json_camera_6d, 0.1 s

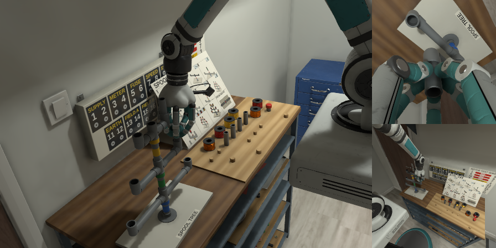R -27 23 986, -2 92 40, -62 30 -73, 14, tips 0 -15 146, 13 -3 146, 8 11 146, -9 12 146, -16 -4 146. Base. Camera 767, -10 -86 -50
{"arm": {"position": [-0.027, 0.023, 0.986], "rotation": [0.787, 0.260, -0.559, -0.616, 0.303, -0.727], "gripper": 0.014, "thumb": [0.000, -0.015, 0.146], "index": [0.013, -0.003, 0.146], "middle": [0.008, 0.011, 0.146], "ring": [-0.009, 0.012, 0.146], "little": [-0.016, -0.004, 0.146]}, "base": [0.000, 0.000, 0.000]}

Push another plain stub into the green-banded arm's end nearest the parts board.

{"arm": {"position": [-0.025, 0.031, 0.991], "rotation": [0.787, 0.257, -0.561, -0.617, 0.319, -0.719], "gripper": 0.000, "thumb": [0.000, 0.000, 0.136], "index": [-0.010, 0.004, 0.130], "middle": [-0.006, -0.007, 0.131], "ring": [0.006, -0.007, 0.130], "little": [0.007, 0.001, 0.131]}, "base": [0.000, 0.000, 0.000]}
